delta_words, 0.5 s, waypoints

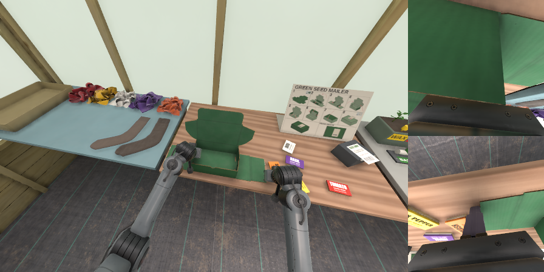R 326 655 320, 12 91 40, -98 5 19, 0. L -50 648 472, 12 81 57, -98 1 20, 7. Base. Camera 672, 0 74 68, 100 0 0

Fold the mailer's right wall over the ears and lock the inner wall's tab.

R left 16 up 29 away 2 tipaway 1 ccw 1 tipleft 1 open 1 L down 9 near 3 tipaway 0 close 6 B500500500
